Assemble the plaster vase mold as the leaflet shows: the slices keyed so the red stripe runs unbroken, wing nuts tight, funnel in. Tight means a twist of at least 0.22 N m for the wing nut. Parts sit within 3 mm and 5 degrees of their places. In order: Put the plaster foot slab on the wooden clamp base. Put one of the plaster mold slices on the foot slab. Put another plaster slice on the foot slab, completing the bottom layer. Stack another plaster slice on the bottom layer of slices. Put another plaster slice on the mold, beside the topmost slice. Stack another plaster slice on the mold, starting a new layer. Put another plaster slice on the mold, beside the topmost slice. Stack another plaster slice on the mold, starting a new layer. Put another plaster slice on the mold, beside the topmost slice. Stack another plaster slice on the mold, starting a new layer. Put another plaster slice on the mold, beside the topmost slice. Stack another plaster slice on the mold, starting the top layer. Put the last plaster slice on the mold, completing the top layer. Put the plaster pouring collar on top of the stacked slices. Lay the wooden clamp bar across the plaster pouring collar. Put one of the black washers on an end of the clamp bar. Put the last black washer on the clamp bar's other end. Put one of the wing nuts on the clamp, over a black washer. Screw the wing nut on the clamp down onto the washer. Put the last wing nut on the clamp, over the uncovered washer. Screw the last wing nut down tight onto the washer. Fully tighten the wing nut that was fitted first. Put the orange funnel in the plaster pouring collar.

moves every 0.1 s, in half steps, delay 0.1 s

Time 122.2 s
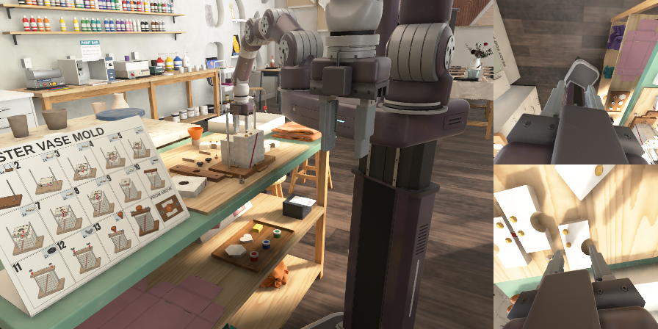C521 R489604623500600500417500555050e507499575 L531545366500600500424500565042e565443405

hold
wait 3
R506510500
R508524500500500502500
R506532500
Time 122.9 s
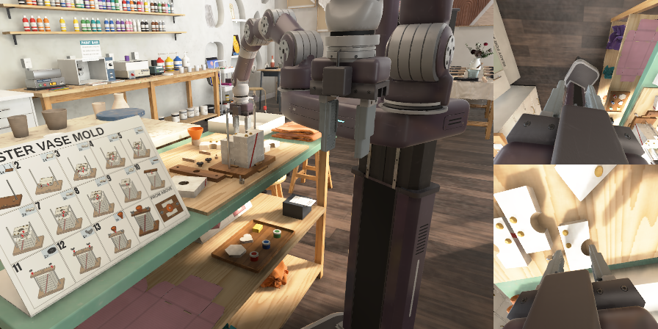C521 R490605624500600500417500555050e508502576 L531545366500600500424500565042e565443405

R504532500
R502524500
R500516498502500500500
R500508498
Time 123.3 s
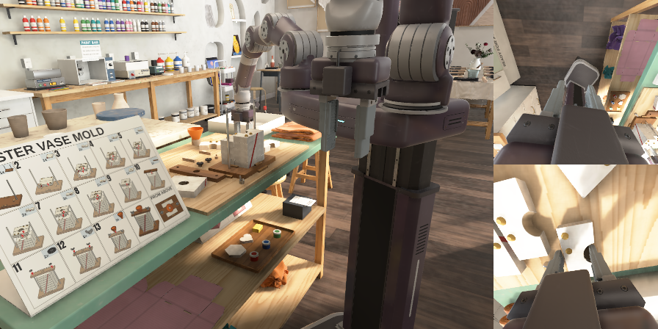C521 R490612624499600500417500555050e508507577 L531545366500600500424500565042e565443405

hold
hold
R502498498500500500482
hold
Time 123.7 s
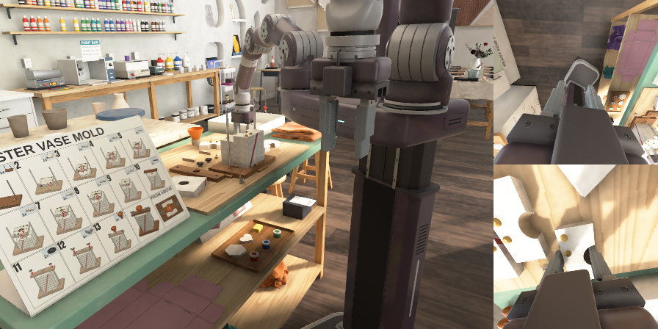C521 R490613624500600500417500555046e508507577 L531545366500600500424500565042e565443405

hold
hold
R500496498
R500490498500500500492
R500480498
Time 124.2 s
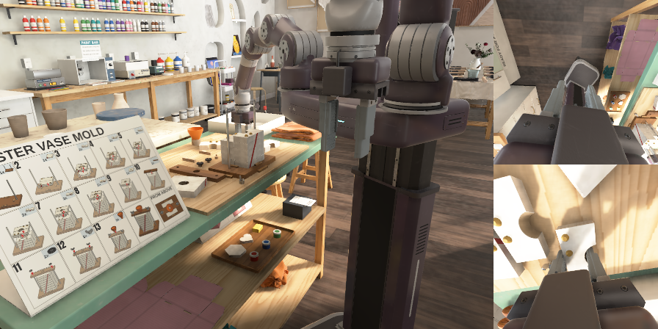C521 R490612624500600500417500555040e508507577 L531545366500600500424500565042e565443405

R500462498
R502452498
R502464498
hold
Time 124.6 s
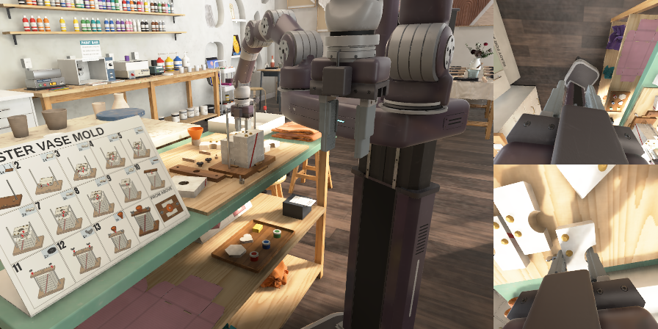C521 R490605624500600500417500555040e508500576 L531545366500600500424500565042e565443405

hold
hold
R498476488500512500500
R496456476500528500500
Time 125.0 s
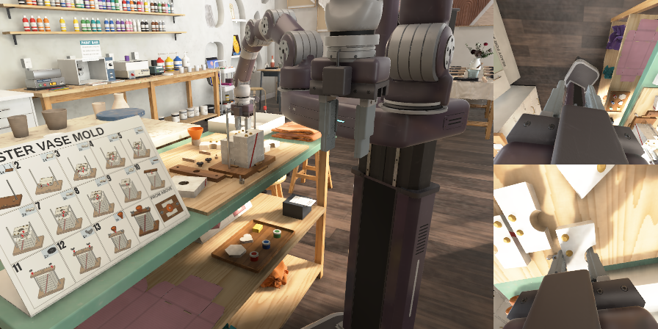C521 R490603623500600500418500558040e508498575 L531545366500600500424500565042e565443405

R495448458500548500500
R493452442500564500500
R489458436500574500500
R489464436498578500500
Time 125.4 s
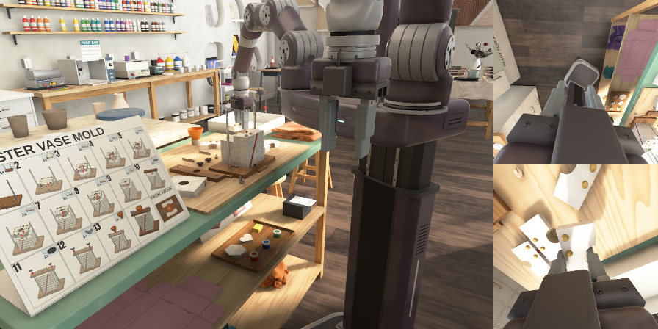C521 R488594613499600501451498587040e507485569 L531545366500600500424500565042e565443405

R489466436496578500500
R491466434498578498500
R491468432498578498500
R491468432498578500500
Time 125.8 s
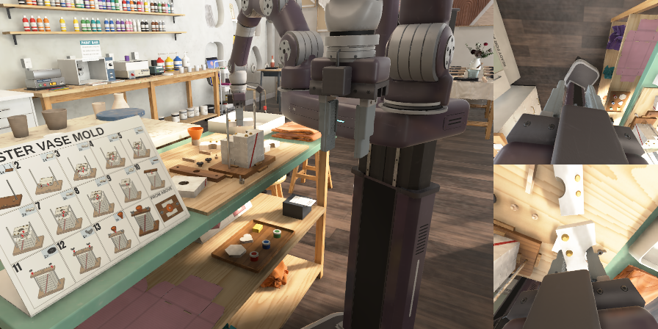C521 R486587599500600501507499600040e506474561 L531545366500600500424500565042e565443405

R491470432498578500500
R489470434498578500500
R491472432498580500500
R493474432500580500500
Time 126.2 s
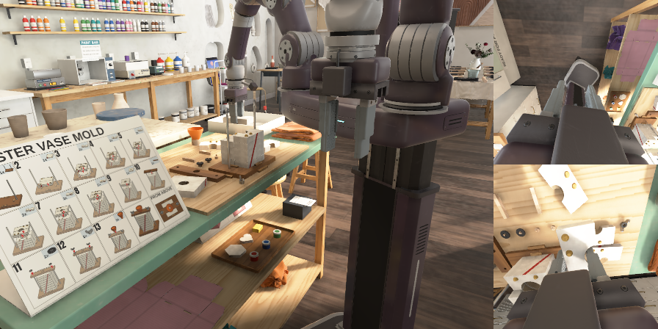C521 R484581585500600501560499580040e505466552 L531545366500600500424500565042e565443405

R493476432498578500500
R493476432498578500500
R495478430498578498500
R497480430500578498500
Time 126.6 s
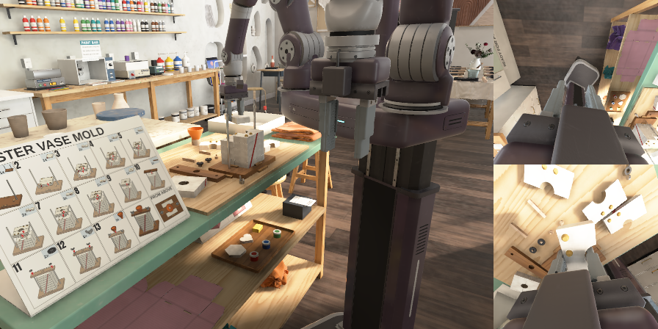C521 R483577571501600500594499533040e505460543 L531545366500600500424500565042e565443405

R497482430500578500500
R499484430500578500500
R501490432498578500500
R501498436498574500500
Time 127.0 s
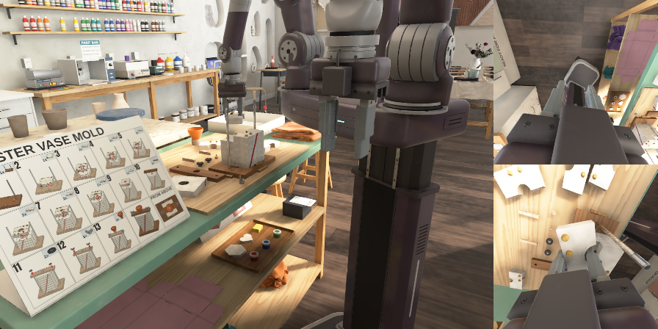C521 R483574556501600500597499476040e505455534 L531545366500600500424500565042e565443405

R501512450500558500500
R503522466500538500500
R502516482500520500500
hold
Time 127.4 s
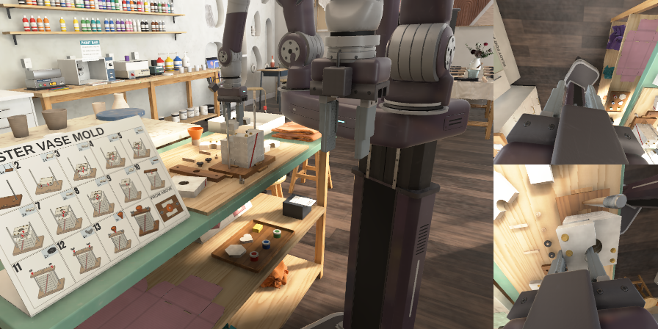C521 R483578548501600500585499448040e503456531 L531545366500600500424500565042e565443405

hold
hold
hold
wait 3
R498510498500502502500
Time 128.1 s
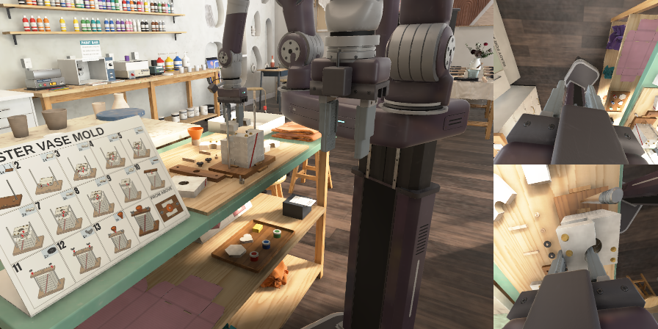C521 R483578548501600500585499448040e503456531 L531545366500600500424500565042e565443405

R496522498
R496526500
R498526500
R502522498
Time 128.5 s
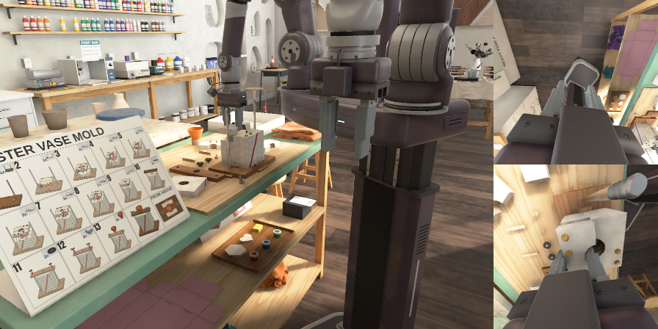C521 R482582548501600500585499447040e499460534 L531545366500600500424500565042e565443405

R504516498
R504512498
R504508498
R502504498
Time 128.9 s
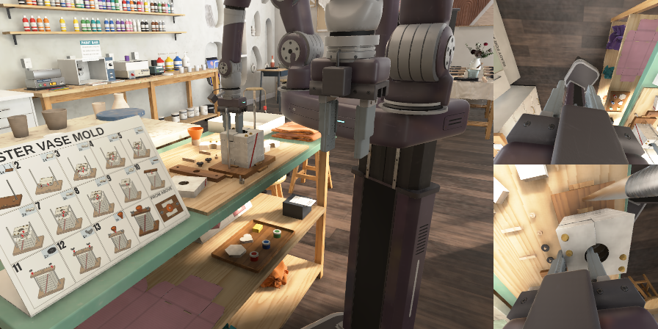C521 R482586548500600500585500447040e498462535 L531545366500600500424500565042e565443405

hold
hold
hold
R502502498498500500514
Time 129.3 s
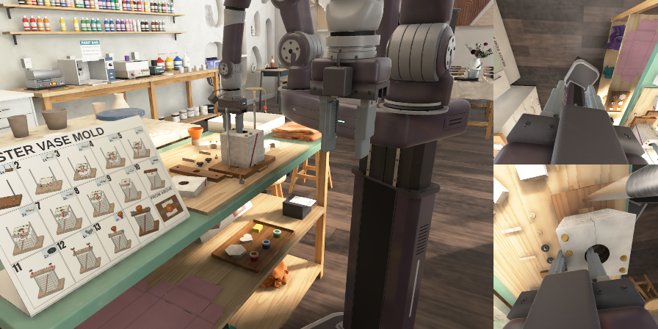C521 R482586548500600500585500447040e498462535 L531545366500600500424500565042e565443405

R502502498498500500509
hold
hold
R502484500
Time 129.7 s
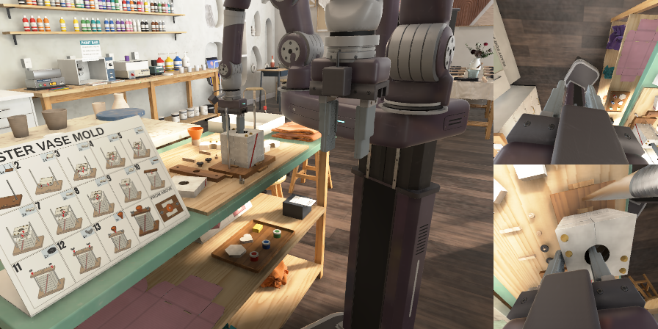C521 R482587548500600500585500447049e498463535 L531545366500600500424500565042e565443405

R502462500
R502444506500492500500
R502438520500476500500
R503450538500454500516
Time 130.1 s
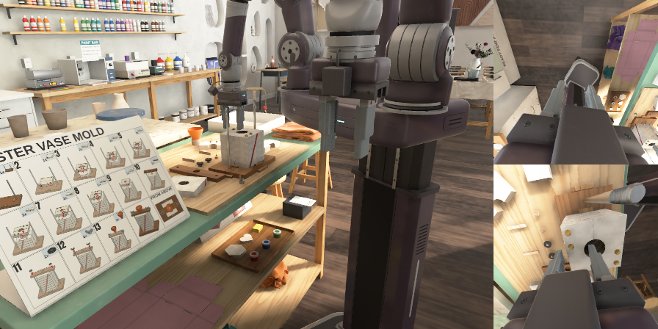C521 R482577550500600500589500454049e504456532 L531545366500600500424500565042e565443405

R505470556500434500500
R509488568500422498500
R513500570500416498500
R521508566500416500500
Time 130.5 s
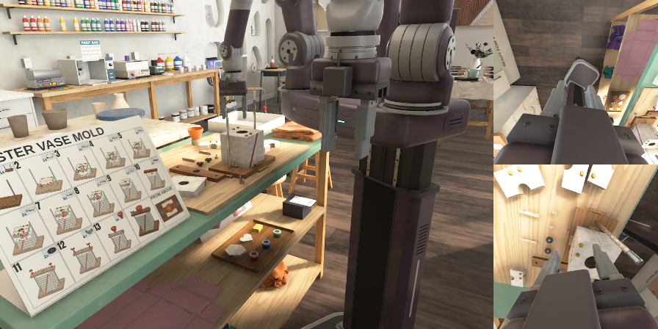C521 R484573563500600500600500506065e506455537 L531545366500600500424500565042e565443405

R529514561500416500500
R537520555500416500500
R545524551500416500500
R547528549502416502500
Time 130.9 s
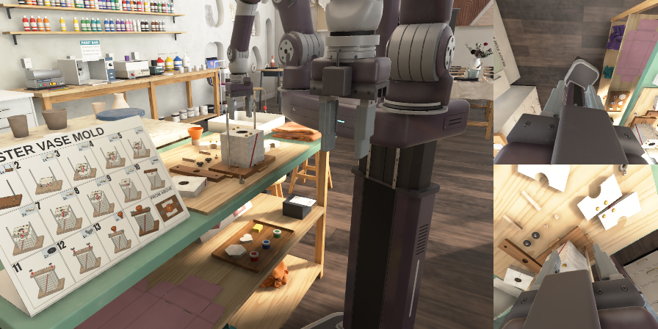C521 R491577575500600499577501563065e509460546 L531545366500600501424500565042e565443405

R547532547502416502500
R547532547502416500500
R549532545502416500500
R549534545502416500500
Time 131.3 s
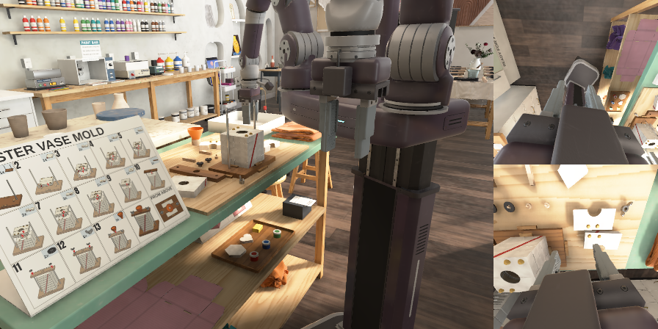C521 R501584586500600499526501597065e514466555 L531545366500600500424500565042e565443405

R549534545502416500500
R547534545502416500500
R547534545502416500500
R547538543502416500500
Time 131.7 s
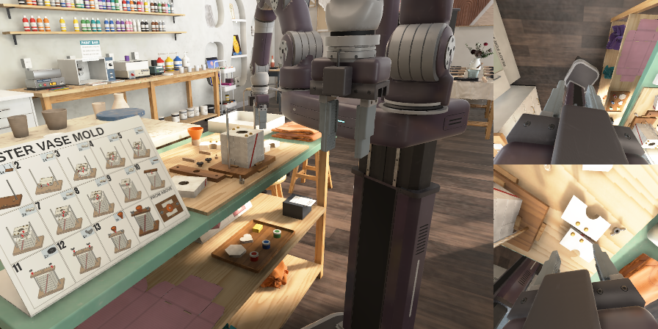C521 R511592596500600499464501593065e519474564 L531545366500600500424500565042e565443405

R547542543502418500500
R541546537502430500500
R532550527502448500500
R518540514502468500500
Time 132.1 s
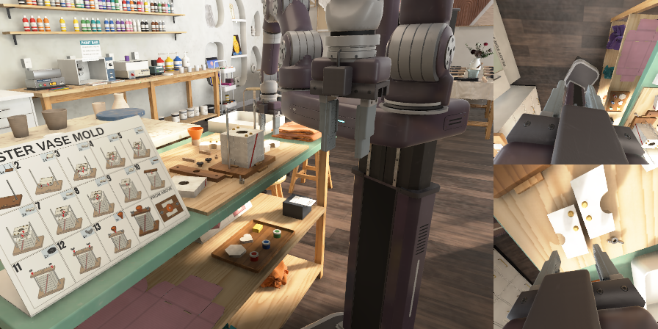C521 R519602604500600499423501564065e524484571 L531545366500600500424500565042e565443405

R508520504
hold
hold
hold
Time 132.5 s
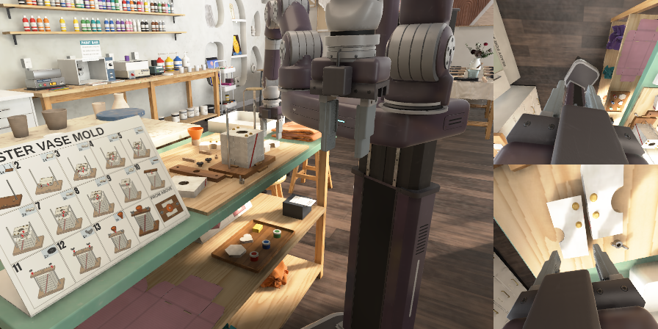C521 R520605604500600499420501560065e525486572 L531545366500600500424500565042e565443405

hold
hold
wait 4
R502516498500498500500
R504532498
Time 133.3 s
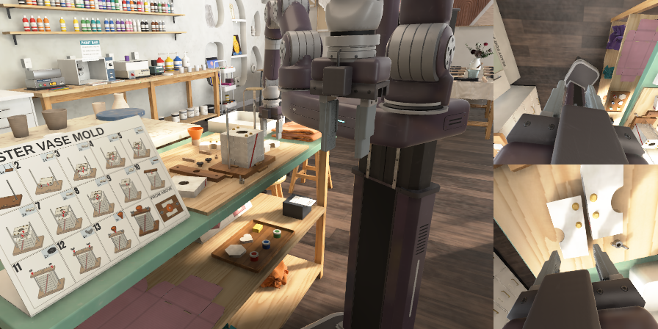C521 R520606605500600499419500559065e525487572 L531545366500600500424500565042e565443405

R502534498
R500526500502500500500
R500514498
hold
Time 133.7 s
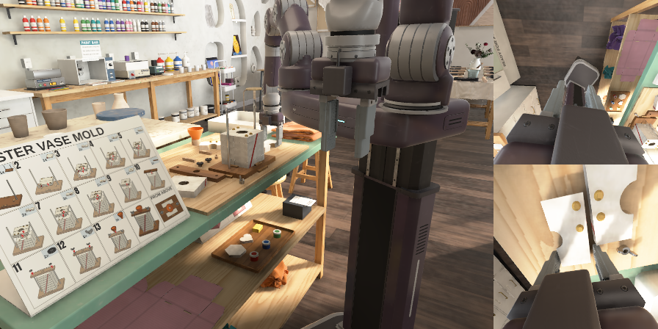C521 R520612605500600500419500559065e525492574 L531545366500600500424500565042e565443405

hold
R502496498500500500484
hold
R500498498
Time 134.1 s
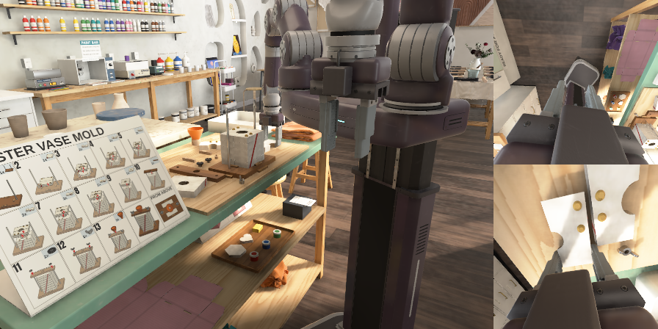C521 R521612605500600500419500559056e525492574 L531545366500600500424500565042e565443405

hold
R500496498500500500492
R500490498
R500480498
R500464498
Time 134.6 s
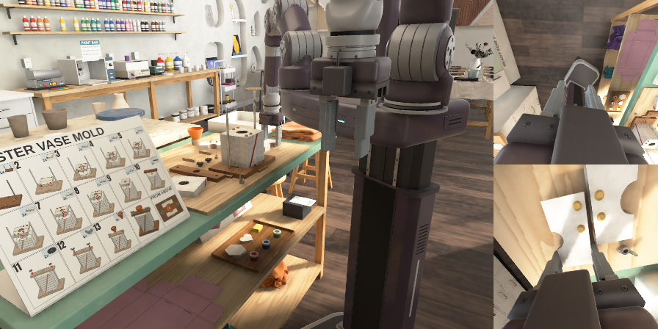C521 R520610605500600500419500559056e525491574 L531545366500600500424500565042e565443405

R500452498
R500464498
hold
hold
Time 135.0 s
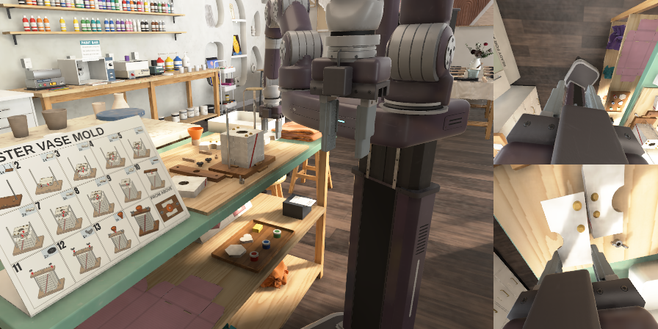C521 R520604604500600500419500559056e525485572 L531545366500600500424500565042e565443405

hold
R492474492
R482450482500498502500
R465428465
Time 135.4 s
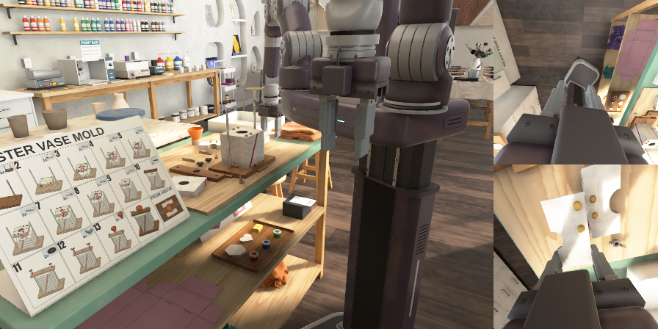C521 R519599603500600500419500558056e524481569 L531545366500600500424500565042e565443405

R449416453500496500500
R437414443
R431418435498496500500
R427428427
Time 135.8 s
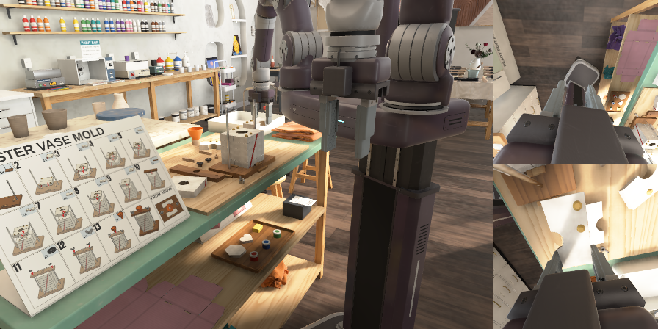C521 R506582592500600501417500556056e518465556 L531545366500600500424500565042e565443405

R427440421498496502500
R430456411
R434470401496498500500
R456486393496498500500
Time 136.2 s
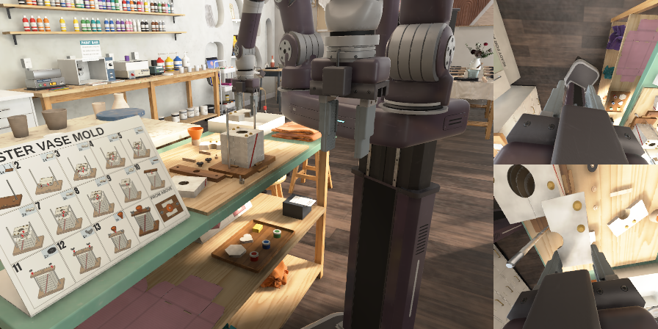C521 R491572573501600501416500555056e511456542 L531545366500600500424500565042e565443405

R480498396
R501512418498498502500
R515522444
R513516470
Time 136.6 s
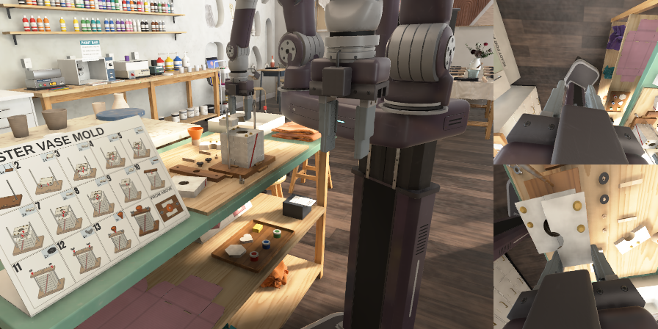C521 R490574556500600501416500554056e509454534 L531546366500600500424500565042e565443405

R506504490
hold
hold
hold
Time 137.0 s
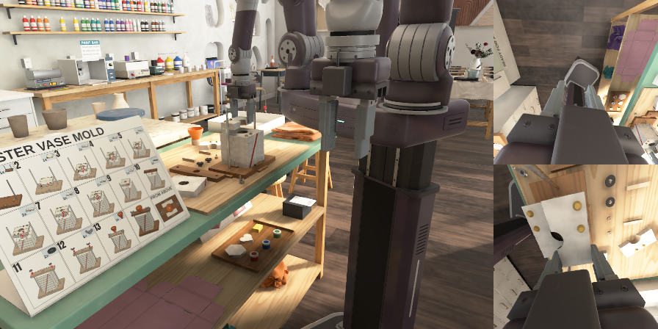C521 R490575555500600500416500554056e509454534 L531545366500600500424500565042e565443405

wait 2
R496510500
R492520500
R494522500498498500500
R498518500
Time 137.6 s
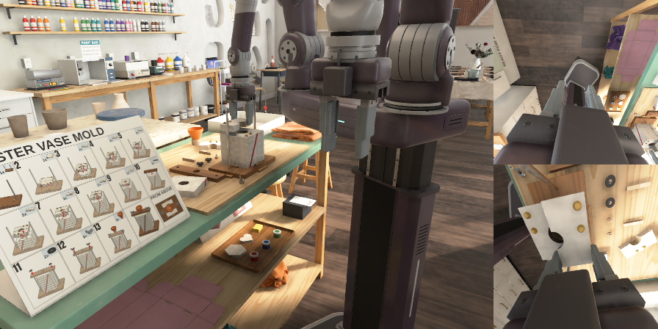C521 R489578555500600500416500554056e506457536 L531545366500600500424500565042e565443405

R502510500500500502500
hold
hold
hold
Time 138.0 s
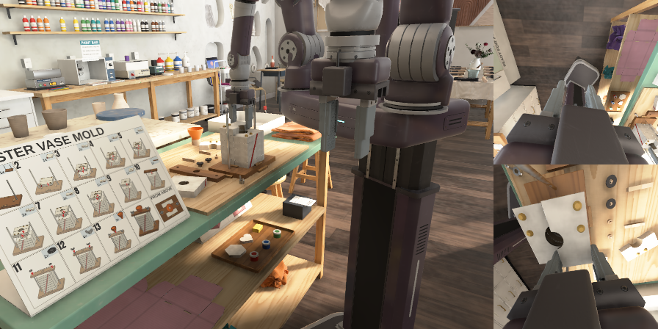C521 R489580555500600500415500553056e506458537 L531545366500600500424500565042e565443405

R500500498500500500514
R500500498500500500507
hold
hold
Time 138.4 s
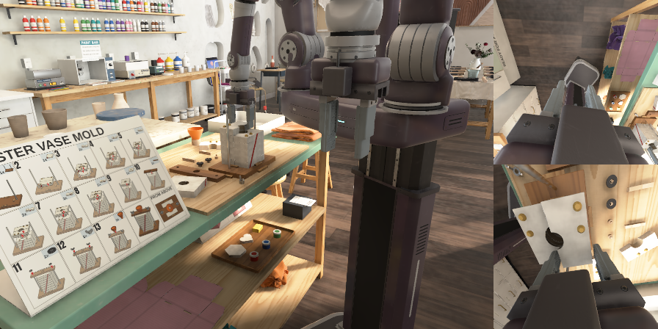C521 R489580555500600500415500553063e506458537 L531545366500600500424500565042e565443405

R502496500
R502476500
R500454498
R486448496
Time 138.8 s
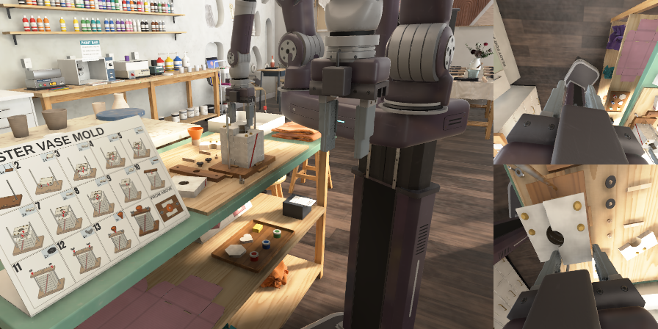C521 R489575555500600500415500553063e508454534 L531545366500600500424500565042e565443405

R468456491500500500505
R434472485
R406490478
R388506474500500500497
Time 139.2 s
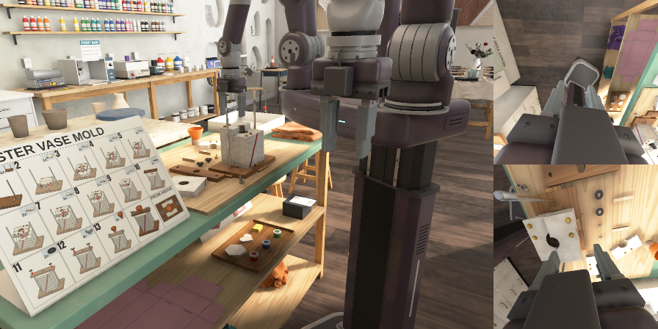C521 R476569552500600500415500553068e504452529 L531545366500600500424500565042e565443405

R383516470
R385528466
R389536464
R393544464498502502500
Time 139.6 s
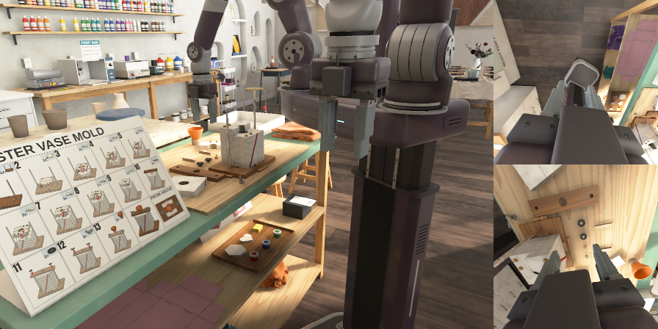C521 R452575544501600500415501553065e488461527 L531545366500600500424500565042e565443405

R393548462
R395550462
R397552462500500502500
R397554462
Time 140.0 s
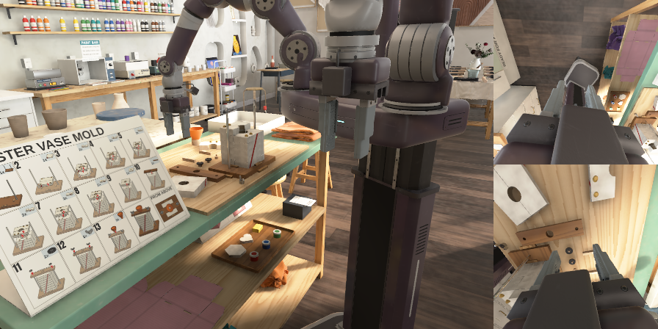C521 R429585536502600500416501554065e473476523 L531545366500600500424500565042e565443405

R399556460500502504500
R403558462500502504500
R413560466
R434558475
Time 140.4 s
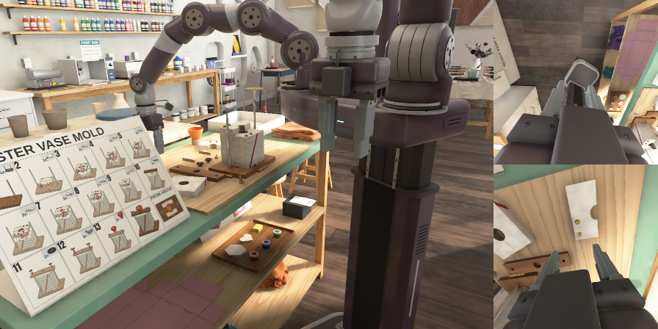C521 R408598528502600500416501555065e461497518 L530545366500600500424500565042e565443405

R458548485
R482528492
R496510496
hold
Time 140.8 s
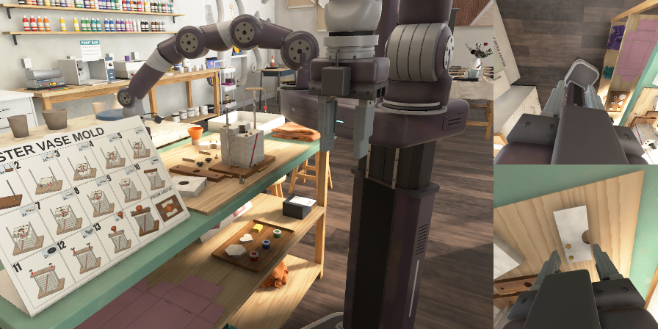C521 R402604526501600500416501555065e458507517 L531545366500600500424500565042e565443405

hold
hold
hold
R504498502
hold
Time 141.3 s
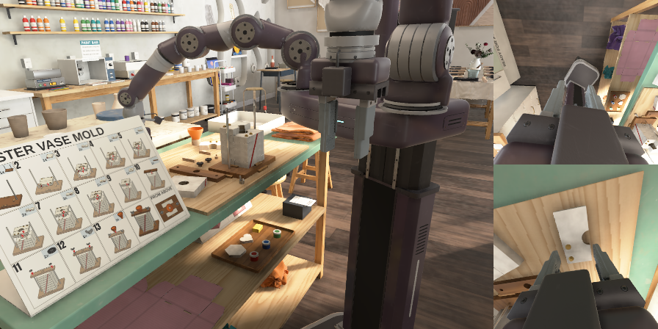C521 R402605526500600500416500555065e458506517 L531545366500600500424500565042e565443405

hold
hold
hold
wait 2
R500508500
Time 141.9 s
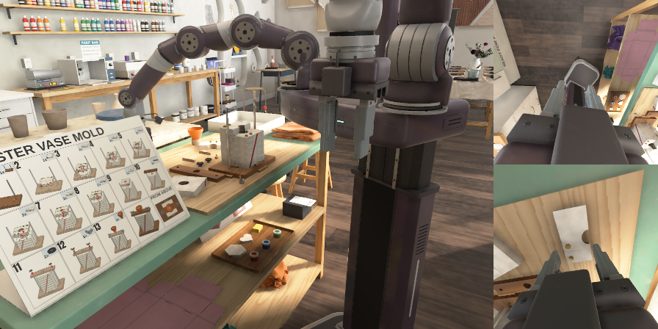C521 R403605526500600500416500555065e458506517 L531545366500600500424500565042e565443405

R500520502500500502500
R500522502
R500516502
R502508500
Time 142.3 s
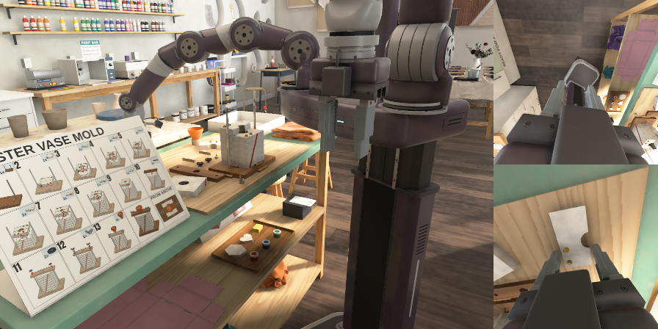C521 R402609527500600500416500555065e458511518 L531545366500600500424500565042e565443405

hold
hold
R502496500500500500484
hold
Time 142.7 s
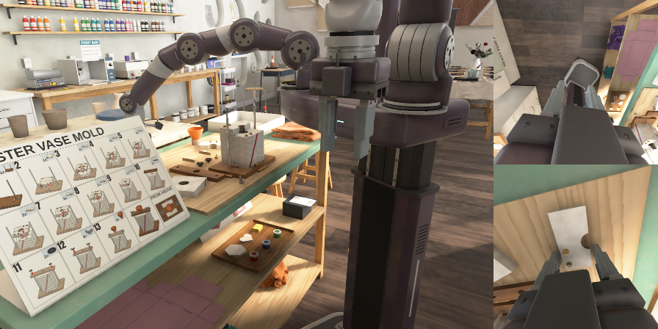C521 R402609527500600500416500555056e458511518 L531545366500600500424500565042e565443405

R502498500
hold
R504494498500500500492
R504486498
R502470500
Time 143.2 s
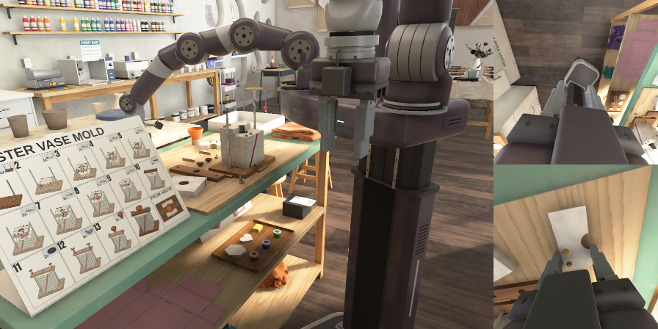C521 R402609527500600500416500555056e458510518 L530545366500600500424500565042e565443405

R502454500
R504456500
R504474498
hold
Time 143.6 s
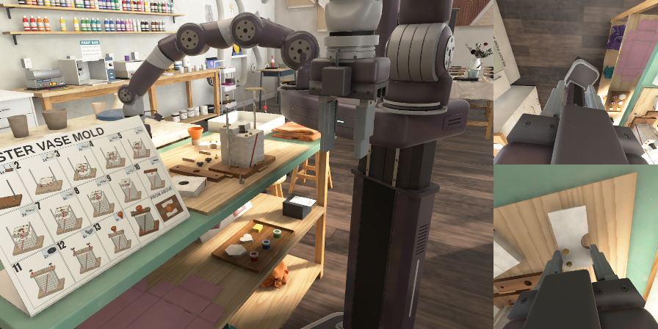C521 R402601527500600500416500555056e459504517 L531545366500600500424500565042e565443405

hold
hold
R516478504
R534456511
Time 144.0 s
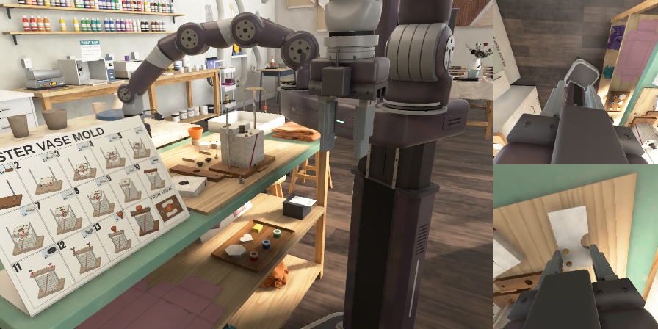C521 R403600527500600500416500555056e459502518 L530545366500600500424500565042e565443405

R560440519
R584436525500500500500
R597438532
R605442534
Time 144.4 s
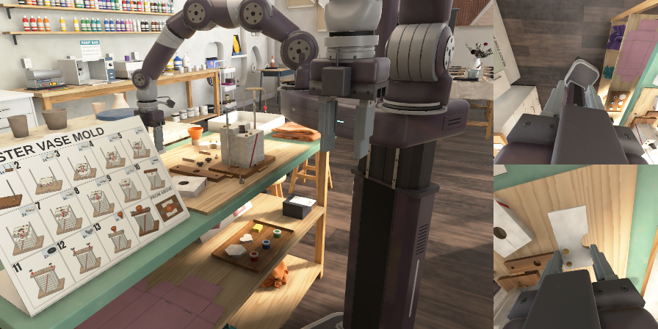C521 R418588532498600500416498555056e468482521 L531545366500600500424500565042e565443405

R607444534502500500500
R607446534
R609446534502500500500
R609448534502500502500
